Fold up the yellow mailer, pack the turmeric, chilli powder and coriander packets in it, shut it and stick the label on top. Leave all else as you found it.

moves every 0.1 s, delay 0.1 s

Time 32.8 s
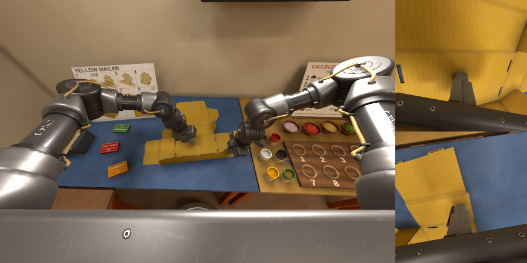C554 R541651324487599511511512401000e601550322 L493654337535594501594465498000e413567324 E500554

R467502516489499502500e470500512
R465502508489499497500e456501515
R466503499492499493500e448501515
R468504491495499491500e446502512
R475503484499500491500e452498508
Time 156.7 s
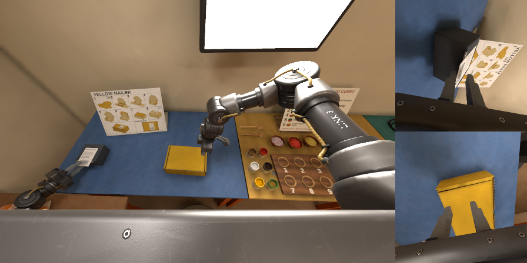C554 R506658328487599501494500400036e570557328 L339674316529533590500406534012e358604239 E500554

R486503506499500493500 L501498499
R491502504 L501500496
L501497492
R500499499501500500500 L501489483
R501499499 L500477478
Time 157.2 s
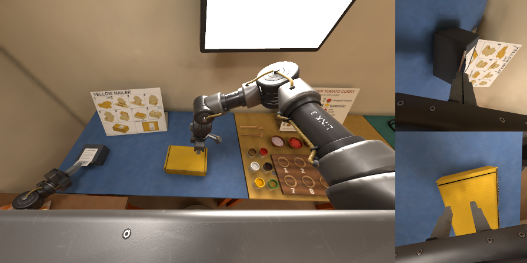C554 R501659330495600500494499400036e557557327 L340672314529533590500406534000e357602239 E500554

L501461482
L505450489
L523454497
L544468502500501500500
L559483504
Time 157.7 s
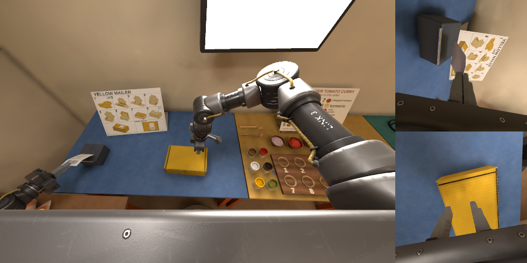C554 R501659330495600501494500400036e557557327 L345653308528533590500406534000e344574236 E500554

L564493505
L565499506
L564500507500502500500
R500500500 L565500507
L566499506
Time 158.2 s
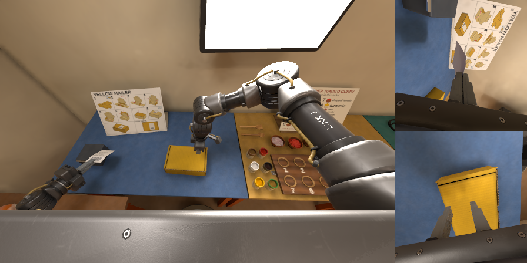C554 R501659330495600501494500400036e557557328 L377650311529533590501406534000e343568236 E500554

L566499506
L565499506e510531513
L564500506500501499500
L563500506
L564500505500501500500
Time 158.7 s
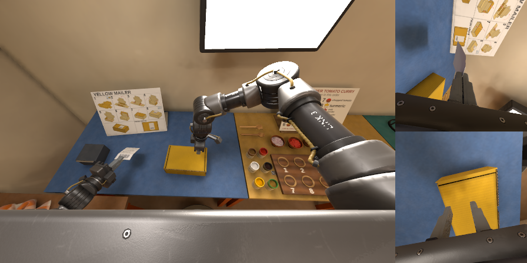C554 R501659330495600501494500400036e557557328 L411650314530533590501406534000e347582241 E500554

L564499506
L564499506e533550516
L564500506e539552516
L565499506500501500500e545552514
L564500505e550550511
